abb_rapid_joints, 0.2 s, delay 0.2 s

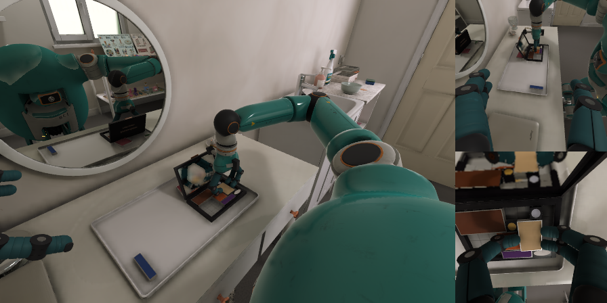R joints 91 84 -58 126 -89 89 -20, 427 -253 800, 0 -2 -100, -9 -100 2, 29, tips 0 -24 129, 12 21 131, -12 21 131. L joints 68 68 11 116 -59 89 -116, 429 169 1055, 7 -84 -54, -100 -3 -8, 126, tips 0 75 145, 12 -74 147, -12 -74 147. Torso joints 340. Base. Camera 125 177 1266, 49 -70 -52, -80 -59 4
T_ROB_R: MoveAbsJ [91.3,84.1,-58.0,126.4,-89.0,88.7,-19.7], vmax, fine, tool0;
T_ROB_R: g_MoveTo 28.8;
T_ROB_R: Set_thumb [0.0,-24.5,129.3];
T_ROB_R: Set_index [11.5,21.4,130.7];
T_ROB_R: Set_middle [-11.5,21.5,130.6];
T_ROB_L: MoveAbsJ [68.0,67.5,11.4,115.7,-58.8,88.6,-115.8], vmax, fine, tool0;
T_ROB_L: g_MoveTo 126.1;
T_ROB_L: Set_thumb [0.0,75.1,145.4];
T_ROB_L: Set_index [11.5,-74.1,146.5];
T_ROB_L: Set_middle [-11.5,-74.1,146.5];
Set_torso [340.2];
Set_base [0.0,0.0,0.0];

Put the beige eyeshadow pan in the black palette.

T_ROB_R: g_MoveTo 34.7;
T_ROB_R: Set_thumb [0.0,-27.0,129.3];
T_ROB_R: Set_index [11.5,24.9,130.8];
T_ROB_R: Set_middle [-11.5,24.0,130.6];
